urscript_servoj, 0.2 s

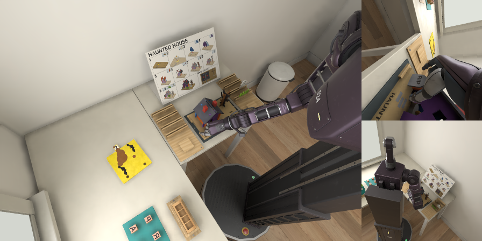R joints -14 16 -26 79 -30 -13 -3, 349 -134 46, 46 -35 -82, 63 77 2, 48, tips 11 -1 104, 13 81 106, 5 38 57, -8 33 50, -18 33 45. Torso joints 926. Base. Camera 362 359 921, 14 -49 -86, -95 -32 3
servoj([-0.2447, 0.2841, -0.4501, 1.3793, -0.5292, -0.2191, -0.0460])
rq_move(103)
set_thumb([0.011, -0.001, 0.104])
set_index([0.013, 0.081, 0.106])
set_middle([0.005, 0.038, 0.057])
set_ring([-0.008, 0.033, 0.050])
set_little([-0.018, 0.033, 0.045])
set_torso([0.926])
set_base([0.000, 0.000, 0.0000])

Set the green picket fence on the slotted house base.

servoj([-0.2885, 0.3082, -0.4713, 1.4888, -0.5137, -0.2884, -0.0542])
rq_move(77)
set_thumb([0.012, -0.007, 0.104])
set_index([0.012, 0.086, 0.105])
set_middle([0.005, 0.037, 0.061])
set_ring([-0.008, 0.034, 0.051])
set_little([-0.018, 0.033, 0.047])
